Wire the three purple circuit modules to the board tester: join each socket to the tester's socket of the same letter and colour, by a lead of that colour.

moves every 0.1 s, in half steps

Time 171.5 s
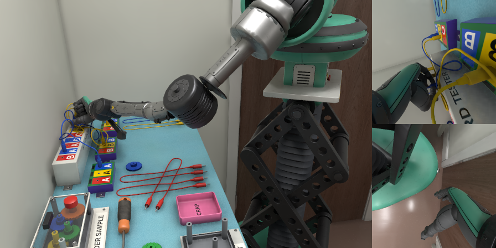C525 R614724530564573476436568535096t515488623i521606624m504606625r487607622l472604602e611589542 L398614490409542505497505400000t514464605i518443608m507455563r490457556l478458551e499568410

L500496502
L500496502
hold
Lt505479487i505521485
Lt504482490i504518488m500500499l500500499
Lt503485492i503516490m500499498r499499499
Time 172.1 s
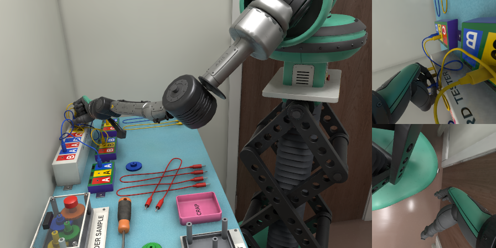C525 R614724531564573476436568535096t515488623i521606624m504606625r487607622l472604602e611589542 L398613490410542504497504400000t516464606i518444608m507455563r490457556l478458551e499568409

Lt503492501i501508500m500500501r500501501l500501501
L502498500t501513514i498487512m500501506r500501504l501501503
L514492499t500524516i497472514m500502511r500504507l501502505
L524484500500498496500t499531512i497466511m499500508r500502505l501502508
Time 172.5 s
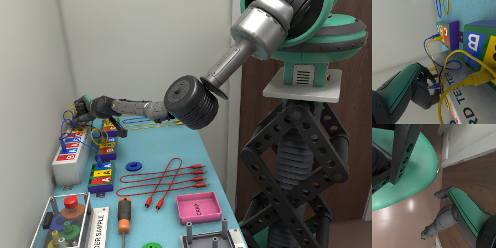C525 R614724531564573476436568535096t515488623i521606624m504606625r487607622l472604602e611589542 L400612490409542505497504400016t517476619i517433620m507456568r490459560l479460553e500568408

L542468503501496484500t498528504i498472504m499500506
L561452514500496472500t499520500i498474500m500500503r500500502
L577448521497494462500t499509499i499487498r500500502
L590452528497492454500t500497500i500502500r500500502
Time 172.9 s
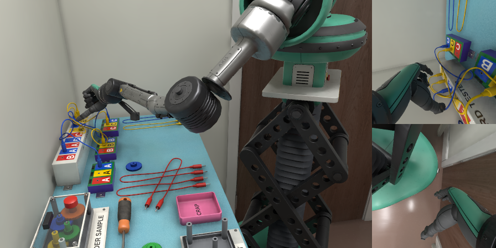C525 R614724531564573476436568536096t515488623i521606624m504606625r487607622l472604602e611589542 L412604492418558502501504400059t515504623i515403623m506456574r490460564l479461560e501566401

L602460533495492448500t500492501i500507501r500500502
L608470537496492444500i500506501r500500502
L610482539496490442500t499496500
L612492541496490442500
